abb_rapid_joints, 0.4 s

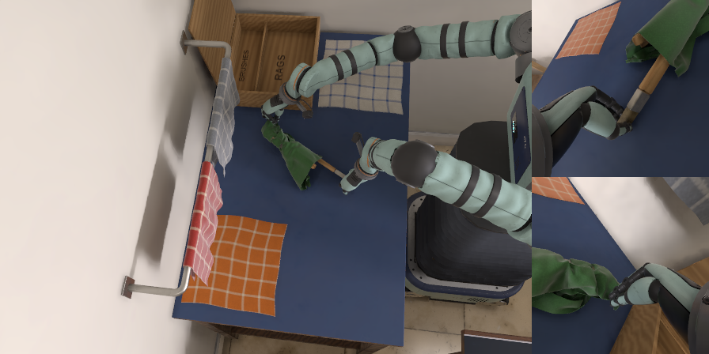R joints 67 27 -43 52 60 -65 41, 699 -147 65, 0 0 -100, 98 18 0, 0, tips 10 33 106, 19 38 104, 5 45 107. L joints 119 12 -136 96 98 -44 173, 460 16 19, -9 -33 -94, -63 -71 31, 5, tips 12 -29 104, 16 -48 105, 2 -46 104. Torso joints 236. Base. Camera 519 560 1364, 13 -37 -92, -99 -12 -9
T_ROB_R: MoveAbsJ [67.2,26.9,-43.3,52.4,60.3,-65.5,41.4], vmax, fine, tool0;
T_ROB_R: g_MoveTo 0.0;
T_ROB_R: Set_thumb [10.2,33.3,105.8];
T_ROB_R: Set_index [19.0,38.2,104.2];
T_ROB_R: Set_middle [4.8,44.7,107.0];
T_ROB_L: MoveAbsJ [119.0,11.7,-135.7,96.3,97.6,-44.3,173.1], vmax, fine, tool0;
T_ROB_L: g_MoveTo 5.4;
T_ROB_L: Set_thumb [11.9,-28.6,104.3];
T_ROB_L: Set_index [16.4,-47.6,105.0];
T_ROB_L: Set_middle [2.1,-45.5,104.2];
Set_torso [235.6];
Set_base [0.0,0.0,0.0];

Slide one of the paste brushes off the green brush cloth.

T_ROB_R: MoveAbsJ [67.3,26.9,-43.3,52.4,60.4,-65.6,41.4], vmax, fine, tool0;
T_ROB_R: Set_thumb [15.0,58.0,96.8];
T_ROB_R: Set_index [15.6,27.3,98.4];
T_ROB_R: Set_middle [4.4,34.3,101.8];
T_ROB_L: MoveAbsJ [119.1,11.7,-135.7,96.4,97.5,-44.3,173.2], vmax, fine, tool0;
T_ROB_L: g_MoveTo 0.0;
T_ROB_L: Set_thumb [9.9,-48.6,96.3];
T_ROB_L: Set_index [16.5,-37.4,101.0];
T_ROB_L: Set_middle [3.7,-36.6,99.6];
Set_base [0.0,0.1,0.0];
